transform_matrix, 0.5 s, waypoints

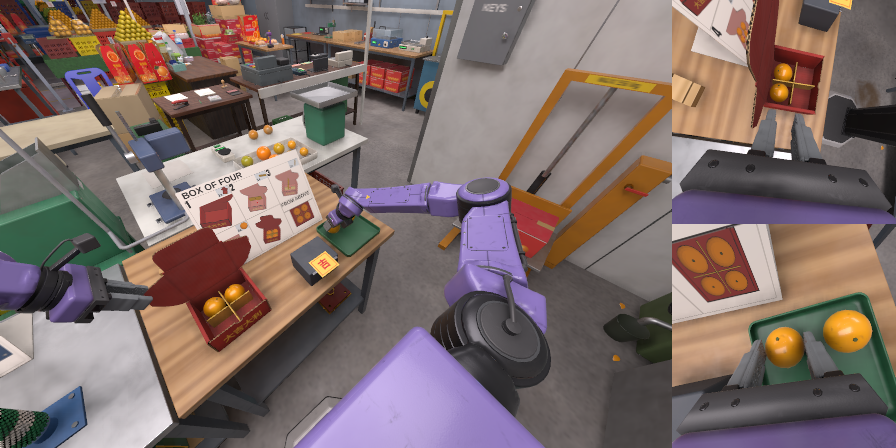R 596 -416 851, 50 0 -87, 1 -100 0, 54. L 537 141 1033, 4 -48 -88, -99 -11 1, 24. Base. Head -38 46. Camera 113 -50 1480, 54 -43 -72, -62 -79 0
right matrix: 0.867 0.006 0.498 0.596 0.005 -1.000 0.004 -0.416 0.498 -0.001 -0.867 0.851; gripper: 0.054
left matrix: 0.098 -0.994 0.045 0.537 -0.870 -0.108 -0.481 0.141 0.483 0.009 -0.876 1.033; gripper: 0.024
base: 0.000 0.000 0.000
head: -0.666 0.806

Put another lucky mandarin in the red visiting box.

right matrix: 0.866 0.007 0.501 0.594 0.006 -1.000 0.004 -0.393 0.501 0.000 -0.866 0.899; gripper: 0.052
left matrix: 0.098 -0.994 0.045 0.537 -0.870 -0.108 -0.481 0.141 0.483 0.008 -0.876 1.033
